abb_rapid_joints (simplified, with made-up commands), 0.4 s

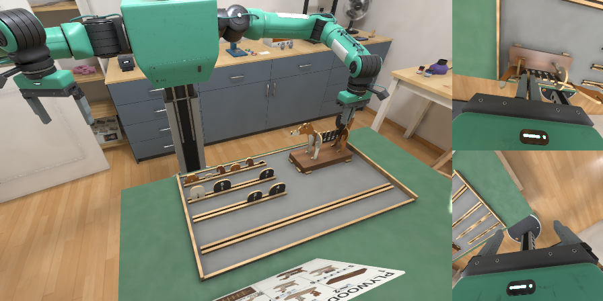R joints 99 74 -82 127 -78 102 -103, 427 -348 391, -1 0 -100, -39 -92 0, 110. L joints 35 83 -43 102 83 -84 17, 479 559 206, 0 0 -100, 0 -100 0, 5. Torso joints 760. Base. Camera 1040 -106 687, -74 23 -64, 32 95 -3
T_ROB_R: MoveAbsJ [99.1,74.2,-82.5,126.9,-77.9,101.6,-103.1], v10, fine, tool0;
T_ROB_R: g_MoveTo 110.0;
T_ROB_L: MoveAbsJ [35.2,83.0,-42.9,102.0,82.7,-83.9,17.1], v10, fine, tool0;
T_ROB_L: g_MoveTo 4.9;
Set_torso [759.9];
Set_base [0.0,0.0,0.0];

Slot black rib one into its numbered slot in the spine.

T_ROB_L: MoveAbsJ [34.4,82.6,-43.3,101.7,82.1,-82.8,17.1], v30, fine, tool0;
T_ROB_L: g_MoveTo 0.0;
